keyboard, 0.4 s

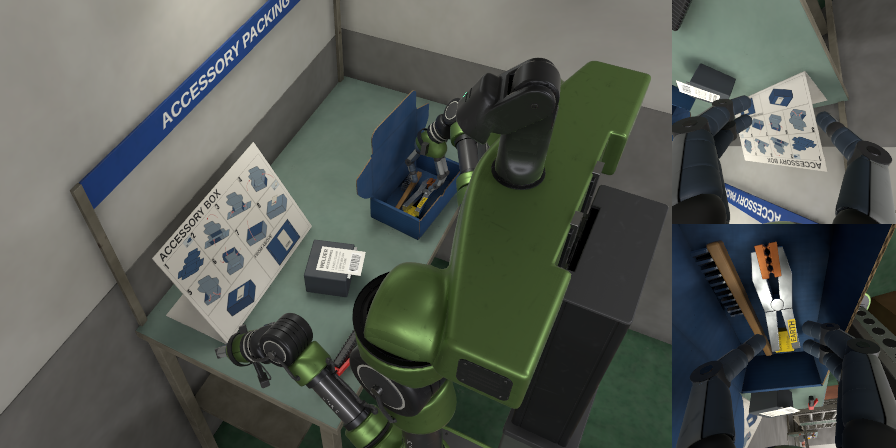R 176 1358 1300, -13 96 -26, 82 -4 -56, 40, tips 0 -29 146, 12 28 147, -12 29 147. L -246 1227 730, -17 79 59, -94 5 -33, 72, tips 0 45 145, 12 -44 146, -12 -44 147. Base. Camera 2259, -4 76 65, 100 5 0

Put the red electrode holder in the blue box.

R> a22 r51 s64 i18 q4 l8 z11 thumb 0 -2 0 index 0 2 0 middle 0 2 0 L> d79 f49 w19 k17 e20 j2 z2
